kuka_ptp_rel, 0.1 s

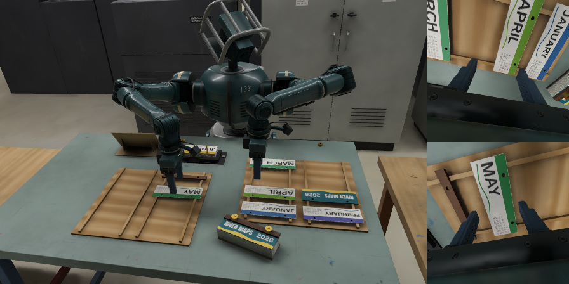R joints 114 24 -109 79 -67 85 -41, 525 -119 54, 1 1 -100, 100 3 1, 70. L joints 123 32 -112 93 -62 86 -35, 471 139 90, 0 -1 -100, 100 0 0, 70. Torso joints 251. Base. Camera 1318 209 696, -84 -21 -51, -20 98 -7

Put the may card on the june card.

R: PTP_REL {A1 0.03, A2 0.06, A3 0.00, A4 0.10, A5 -0.01, A6 -0.02, A7 0.04}
L: PTP_REL {A1 -0.93, A2 0.83, A3 -0.91, A4 -0.73, A5 -0.93, A6 -0.77, A7 -1.68}
